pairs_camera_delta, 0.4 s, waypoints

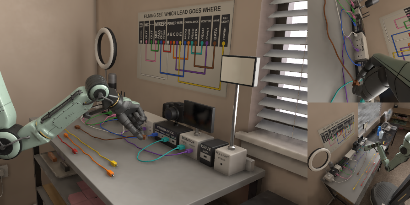R -51 119 1033, 54 83 12, 20 -27 94, 5, tips 19 38 149, 21 72 150, 8 54 76, -13 51 68. Base. Camera 1217, 3 -98 -22

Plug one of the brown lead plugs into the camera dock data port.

position x=+44 y=+6 z=+0 rotation rx=+0.8 ry=-24.8 rz=-5.4 grip=-5 thumb thumb_x=+2 thumb_y=+15 thumb_z=-4 index index_x=+2 index_y=-14 index_z=-5 middle middle_x=+0 middle_y=+0 middle_z=+0 ring ring_x=+0 ring_y=+0 ring_z=+0 | base forward=+0 left=+0 turn_left=+0.0
